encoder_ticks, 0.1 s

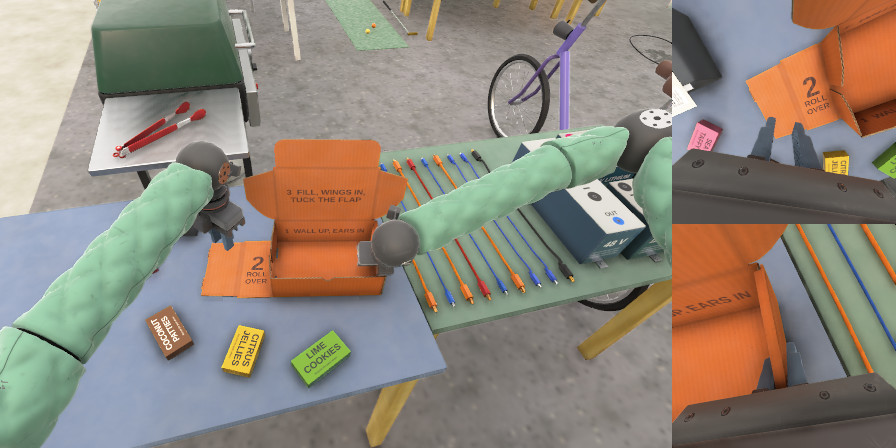R joints 101 42 -112 121 -117 83 -66, 723 -175 21, 39 -24 -89, -52 -85 0, 9. L joints 92 32 -90 85 90 -89 -15, 898 121 111, 4 0 -100, -92 -38 -4, 25. Torso joints 526. Base. Camera 351 241 759, 53 -41 -75, -57 -82 5
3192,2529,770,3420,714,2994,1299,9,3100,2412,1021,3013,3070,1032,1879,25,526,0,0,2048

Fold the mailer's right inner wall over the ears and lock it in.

3188,2523,757,3423,676,3004,1321,0,3096,2411,1026,2983,3073,1026,1958,25,526,0,0,2048
